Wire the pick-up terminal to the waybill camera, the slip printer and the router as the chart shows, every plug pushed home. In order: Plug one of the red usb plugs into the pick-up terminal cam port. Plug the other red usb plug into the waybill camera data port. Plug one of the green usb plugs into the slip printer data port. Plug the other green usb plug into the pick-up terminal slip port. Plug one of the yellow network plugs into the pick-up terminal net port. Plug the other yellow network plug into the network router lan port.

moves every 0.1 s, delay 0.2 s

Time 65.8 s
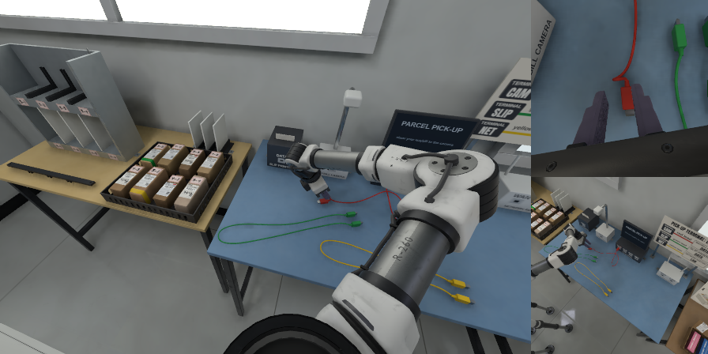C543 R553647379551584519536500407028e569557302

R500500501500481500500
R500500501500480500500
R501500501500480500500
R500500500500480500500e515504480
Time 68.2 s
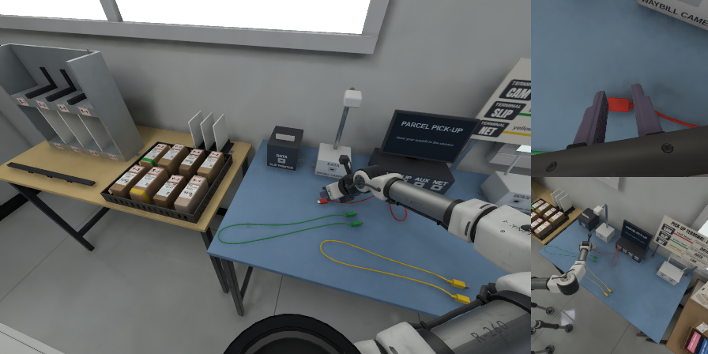C543 R553648379473582550588500547028e590569268

R500501499500480500500
R500501499500480500500
R500501499500481500500
R500500499500481500500
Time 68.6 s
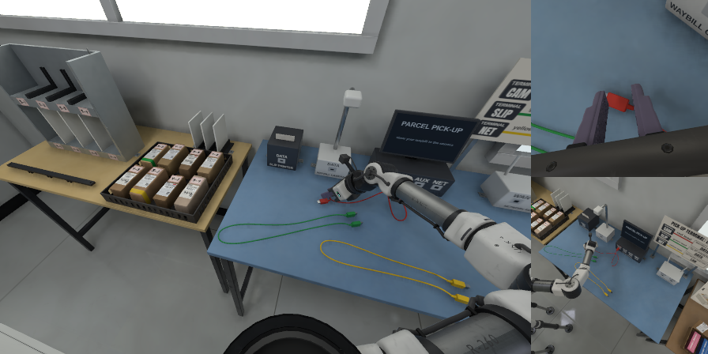C543 R553648379459582540571500571028e590580269

R501500499500480500500
R501500499500480500500
R500500499500481500500
R500500499500481500500
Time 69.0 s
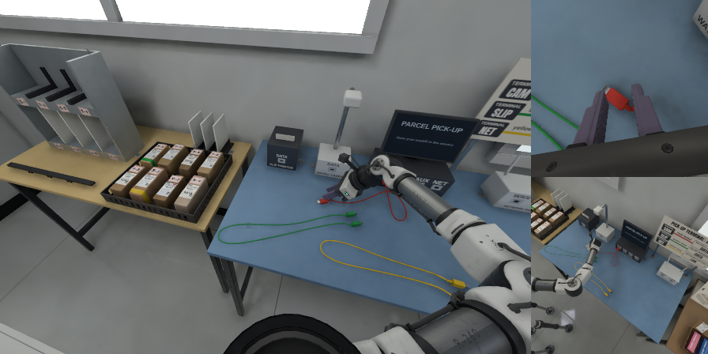C543 R553648378448582525544500590028e588585275

R501500499500480500500
R501501498500480500500
R501501498500481500500
R501500499500481500500
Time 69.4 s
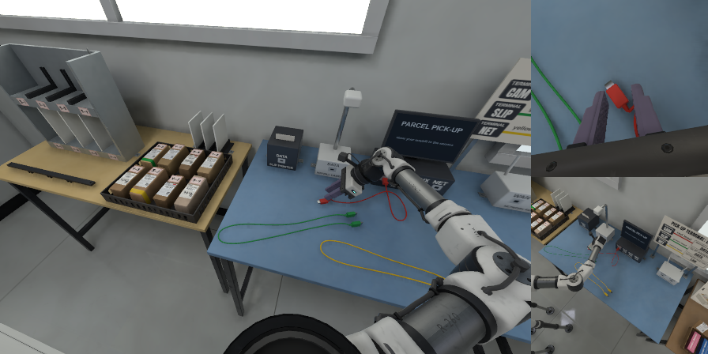C543 R554648378443581512520500598028e584587283

R502500499500481500500
R502500499500483500500
R501501499500487500500
R500500499500493500500
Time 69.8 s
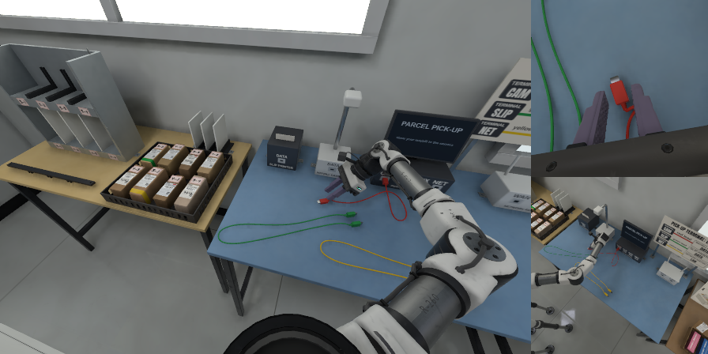C543 R554648377442581496492500600028e580588292

hold
hold
hold
R498504500499501502500
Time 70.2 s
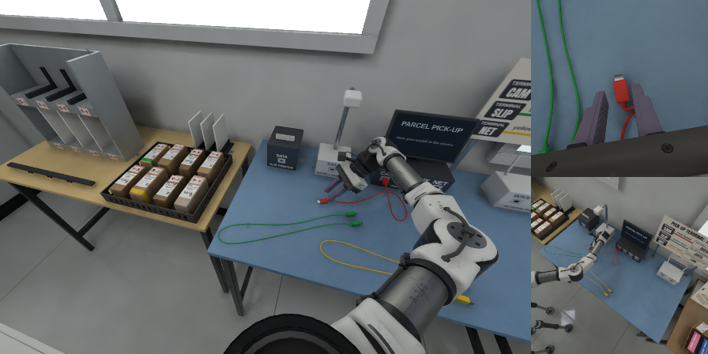C543 R554648377442581490483500599028e578588294

R495507499499501505500
R493509499499501506500
R493509500499501505500
R495510500500501503500
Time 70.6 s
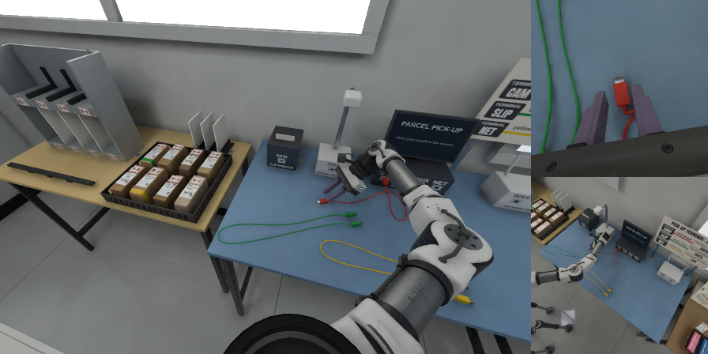C543 R552651377437577490485500599028e578591294

R498511500
R500507500
R500503500
hold
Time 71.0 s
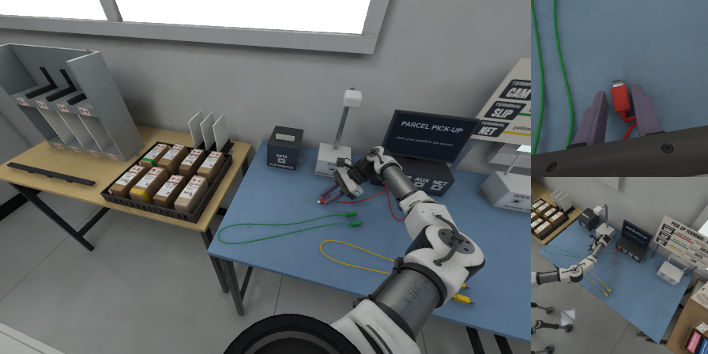C543 R551654377435576491485500599028e577594294

R500500500500500500489
R500500500
hold
hold
R500500500500500500497
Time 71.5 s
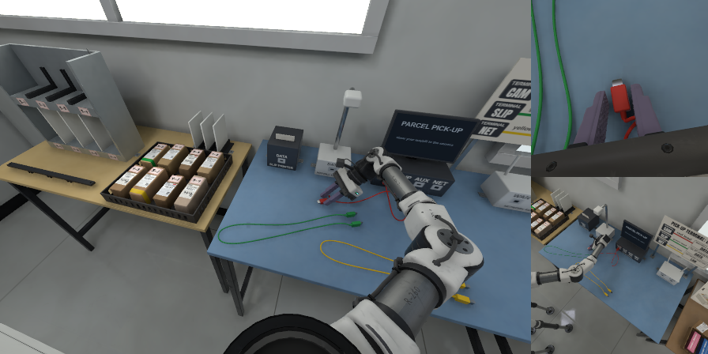C543 R552654377435576491485500599018e577594294

hold
R500503500
R500509500500500500496
R500512500500500500509
hold
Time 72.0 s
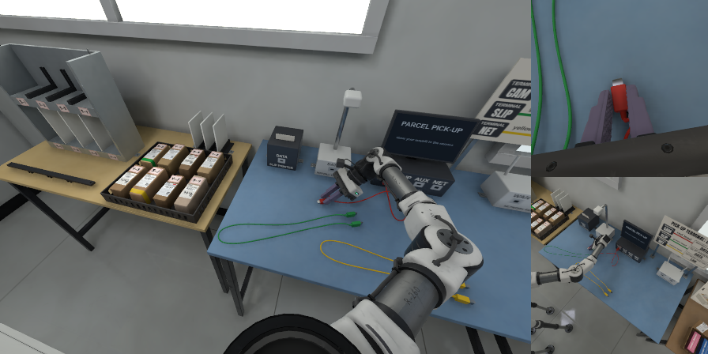C543 R552655377435575491485499599018e577595295

hold
hold
hold
hold
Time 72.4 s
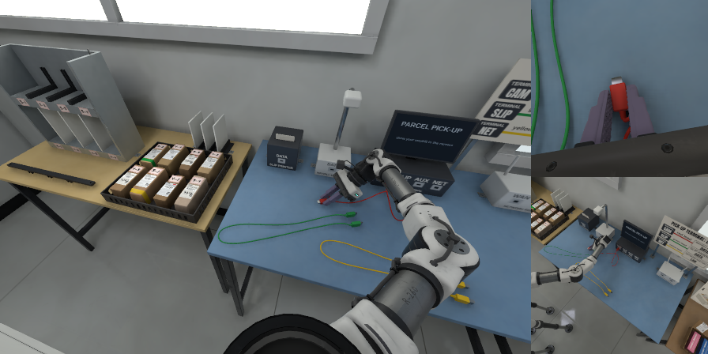C543 R552656377435575491485500599018e577595295

hold
R500496501500502499490
R501487502500505497500
R501483503500511496500
R501486503500515495500
R501489503500517495500
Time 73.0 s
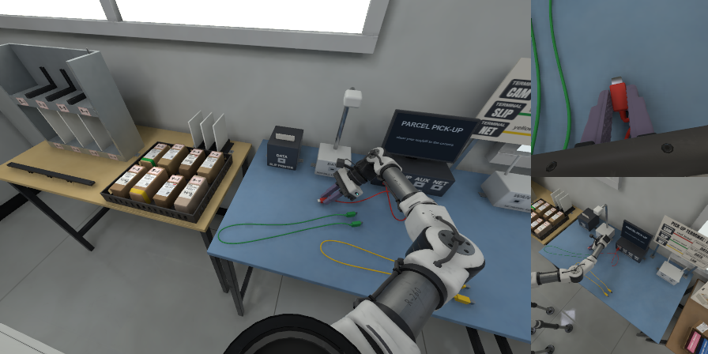C543 R552652377437577494491500600018e579592291

R501491504500518494500
R502492504500518494500e510484484
R501492504499518495500e508482486
R502492505499518495500
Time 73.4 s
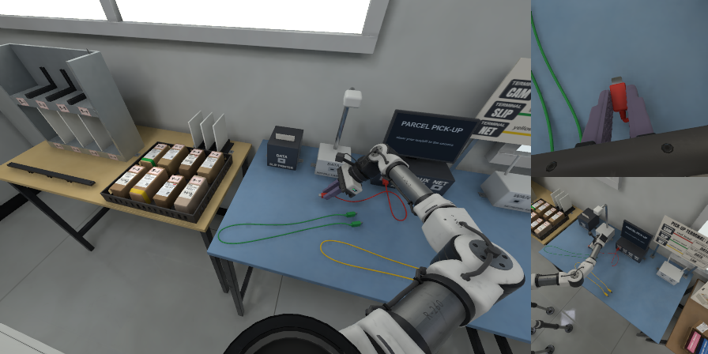C543 R552648379444582509516500599017e584587284

R502494505498518496500
R503493506499518497500
R503494506499518497500
R503495506498518497500
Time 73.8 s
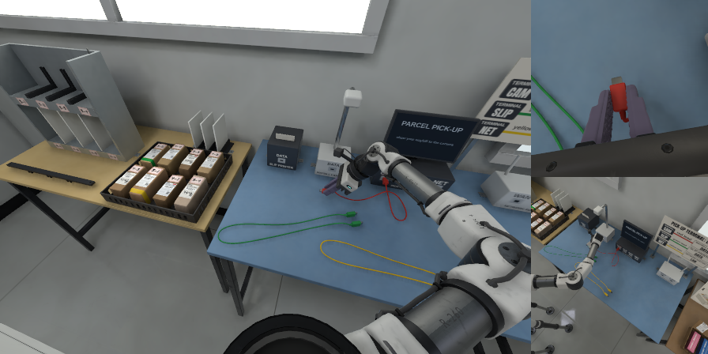C543 R553645381454586521541501591017e586579280

R504495507498518498500
R504495508499519499500
R504497508500519499500
R504498508501518500500
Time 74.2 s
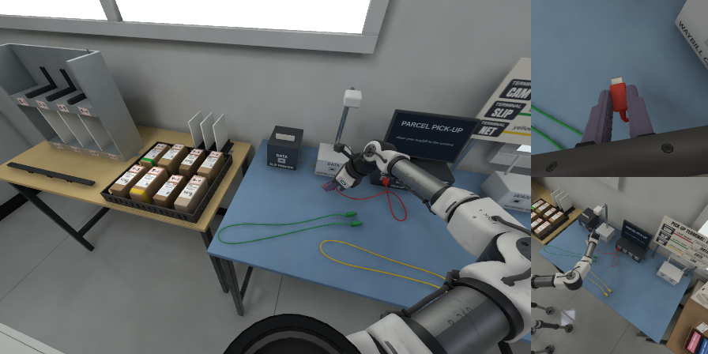C543 R555643384464588530564501577017e587573278

R505498507501518500500
R505499507501519501500
R505499508502519501500
R504499508503518502500
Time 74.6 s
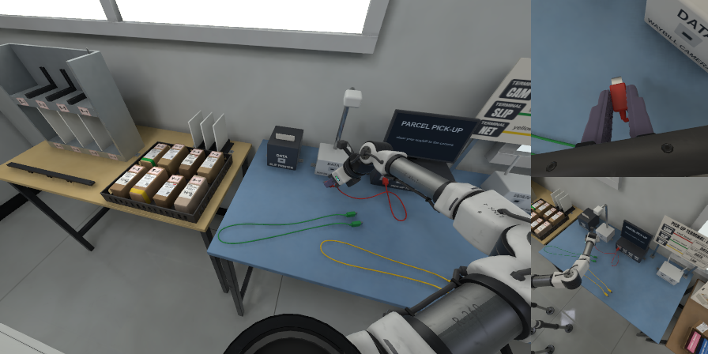C543 R556642387474588539583500556017e586567278

R505499508503518502500
R505500508504518501500
R505501508504518501500
R504501507505518501500
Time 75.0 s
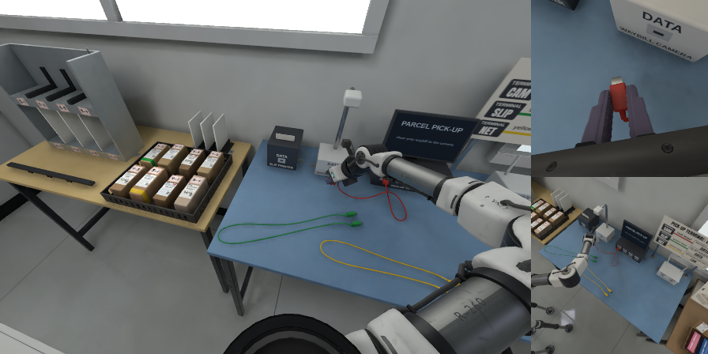C543 R559642390483586549595500532017e585560279

R504502507506518501500e492484508
R504502507506518500500e496495506
R504503508506518500500e498502506
R504504508506517500500e499507506
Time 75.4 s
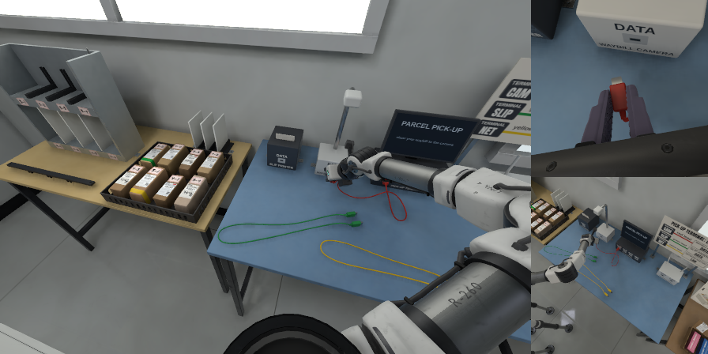C543 R560642394497582558600500506017e582555282

R504504508506517500500e501513506
R503505508506514499500e502518506
R503504508505510499500e501516506
R502503505503506499500
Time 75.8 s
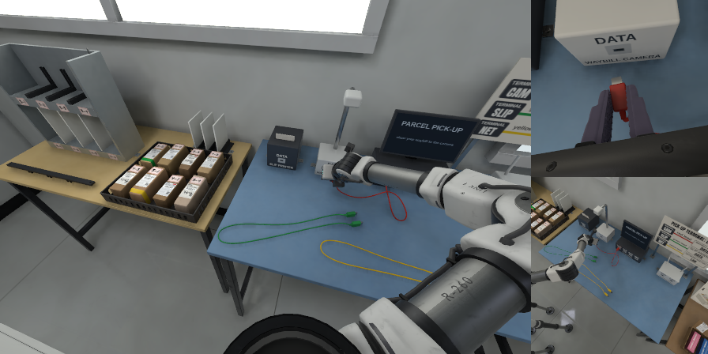C543 R562644397514575564598500480017e582559284

R501501502
hold
hold
R503502509
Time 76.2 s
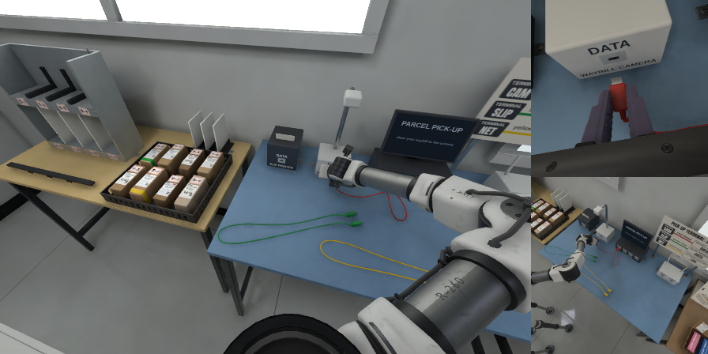C543 R563645399518574565597499474017e582562285

R505503517500501500500
R504503517
R503501511
R502499507
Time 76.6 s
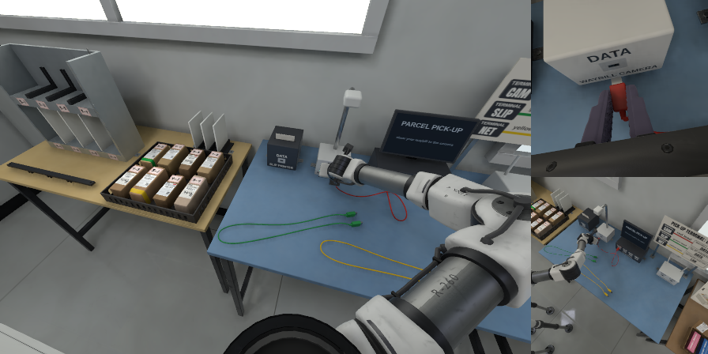C543 R564646403518574565596499474017e580564289

R502499506
R503500507
R503500509500500500500
R503500510
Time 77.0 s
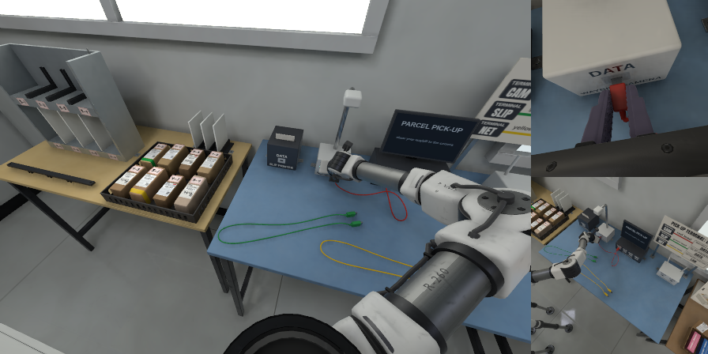C543 R565646406518574565596500474017e579564291

R503500511
R503500508
R503500507
R502500503e500499500
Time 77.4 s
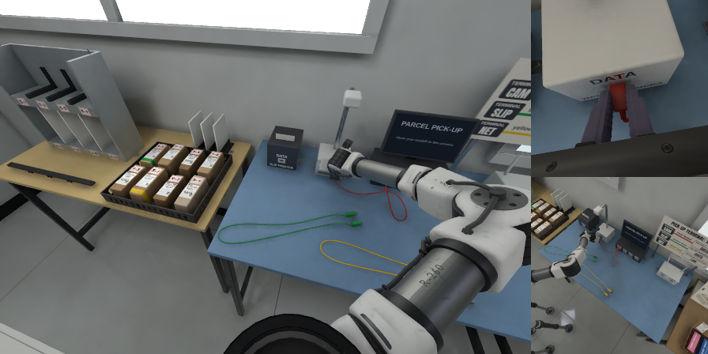C543 R565646408518575564596500473017e578564293

R500500499
R500500498
hold
hold
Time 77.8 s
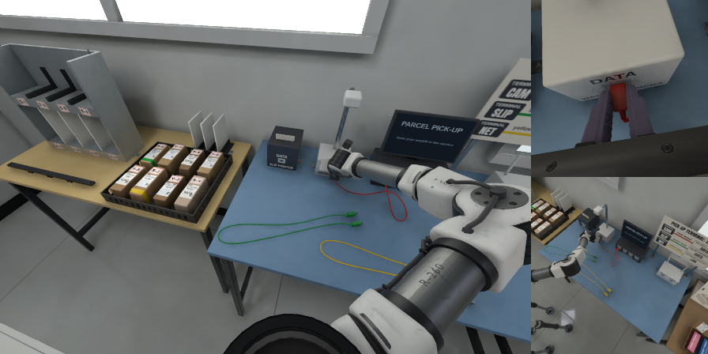C543 R565646407518574565596499474017e579564291

R500500498500500500511
hold
hold
hold
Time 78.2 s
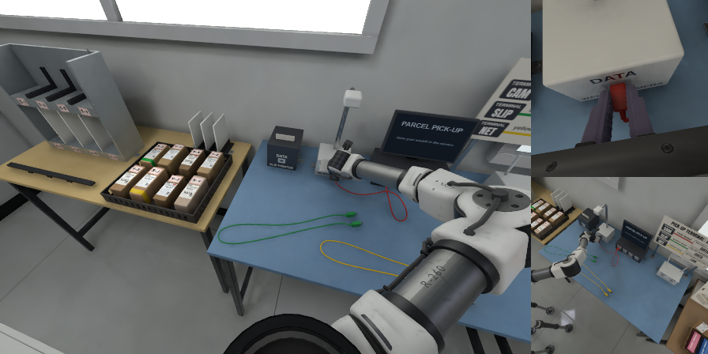C543 R565646407518574565596500474017e579564291

hold
hold
R499495496500501500500
R498486490500502500500
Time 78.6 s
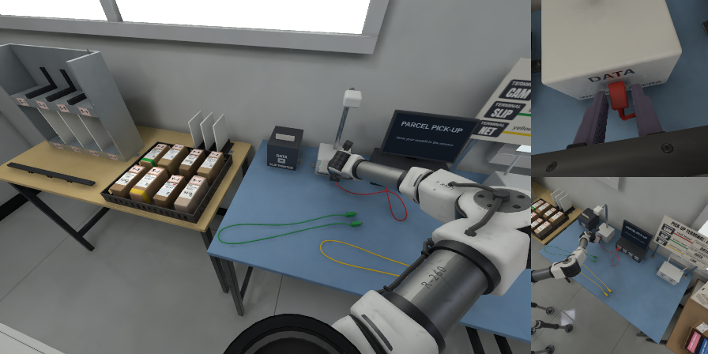C543 R565646407518574565596500474028e579564291

R497479482500507500500
R498480476500514500500e501482490
R499484473500518500500
R502489472500520500500
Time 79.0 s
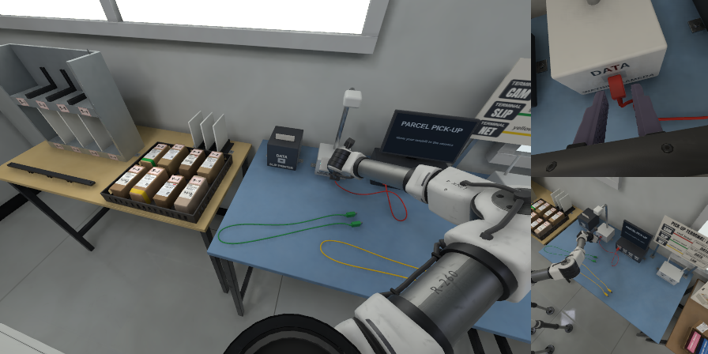C543 R564639400525573563593500464028e580559287

R503493472500520500500
R504497473499520500500
R505500473499521500500
R505502474500521500500e497496504
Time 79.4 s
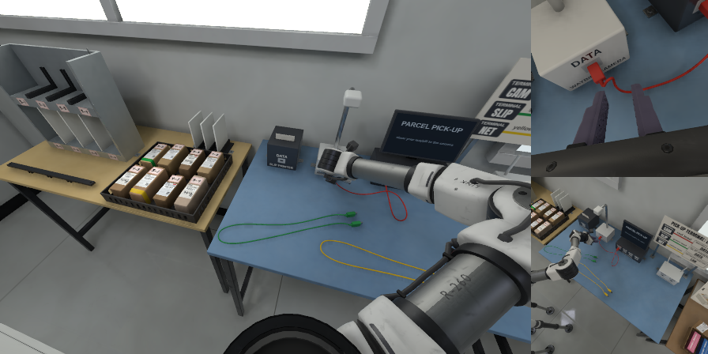C543 R565635388542573554579500439028e580555285

R505503474500520500500
R505505474500520500500
R505508474500520500500
R505510474499520500500
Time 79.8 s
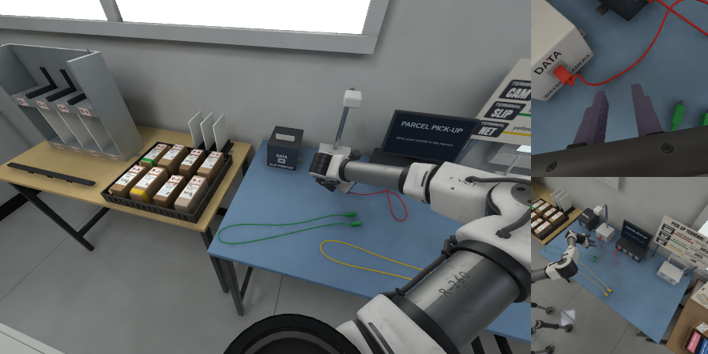C543 R567636377556573539558500418028e580555286

R506512474499520500500
R506516475500520500500
R504519479500518500500
R503520485500515500500
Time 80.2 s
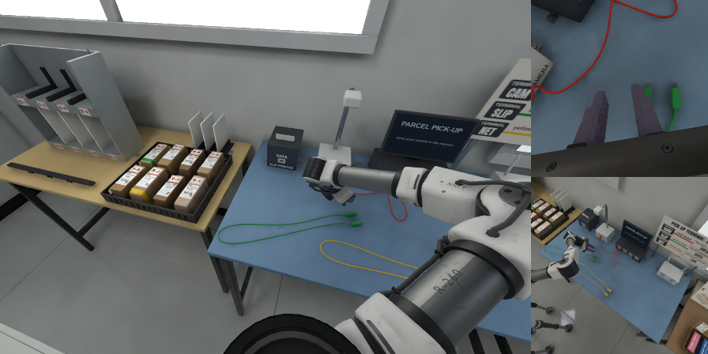C543 R570642366564573522532500405028e580559288

R501515491500510499500
R501507496499505499500
hold
R500500501
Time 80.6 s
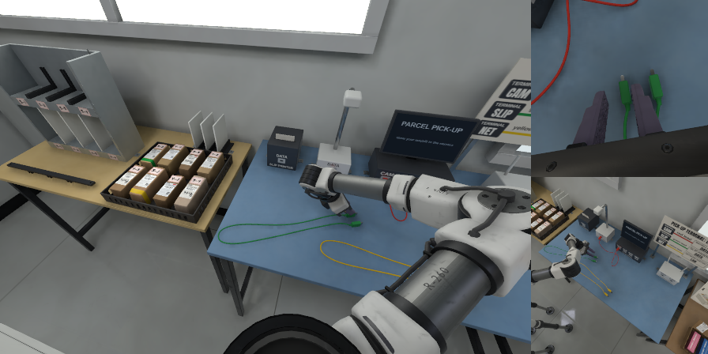C543 R570648362568573511516500401028e579564291

hold
R504503500
R512508499501501501500
R514511499
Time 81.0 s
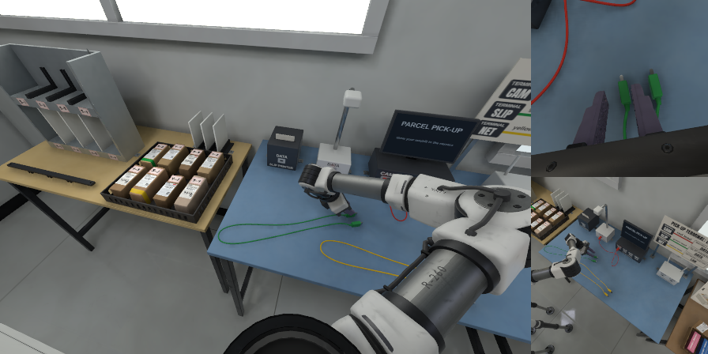C543 R571648362568573511516499401028e579564291

R508511499
R502509500
hold
R500501500
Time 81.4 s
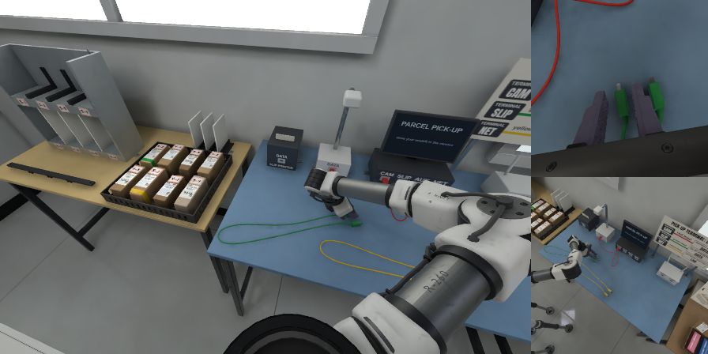C543 R575652362567573511515500401028e580567290

hold
R500500500500500500482
hold
hold
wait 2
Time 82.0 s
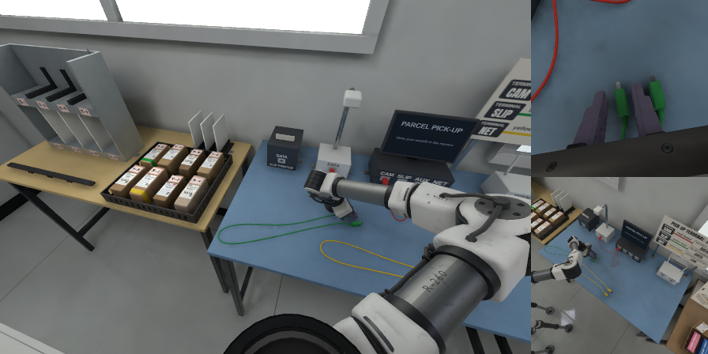C543 R575653362567573511515500401022e580567290

hold
R500500501496500499500
R500499502489500498497
R500499503483500497500
